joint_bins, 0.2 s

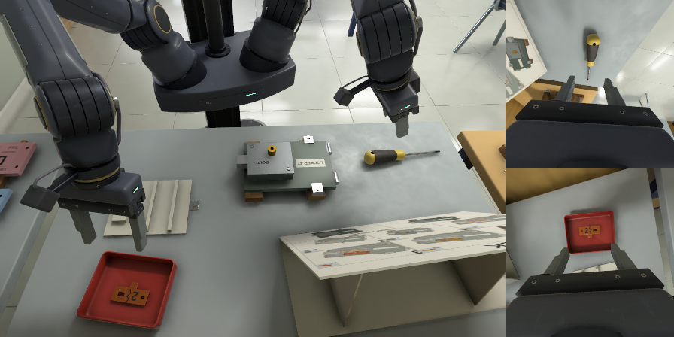R joints 21 40 34 75 119 -61 50, 637 -303 140, 38 -17 -91, -41 -91 0, 80. L joints -25 36 -25 82 -34 68 101, 540 279 148, 6 44 -90, -99 13 0, 55. Torso joints 421. Base. Camera 870 -126 582, -56 15 -82, 28 96 -2

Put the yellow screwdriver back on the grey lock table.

done
